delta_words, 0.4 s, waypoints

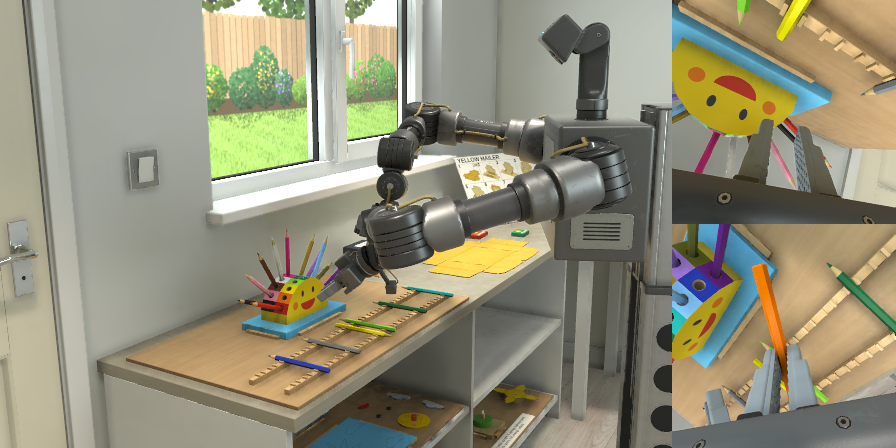R 71 474 1757, -29 95 -7, 90 30 32, 9. L -35 501 1635, -70 62 35, -33 15 -93, 22. Base. Camera 614, 0 20 98, 100 2 0

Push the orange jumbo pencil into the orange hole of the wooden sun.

R left 115 up 38 near 65 tipnear 12 cw 22 tipleft 9 close 9 L right 84 down 45 near 20 tipnear 16 cw 13 tipright 14 B500500500
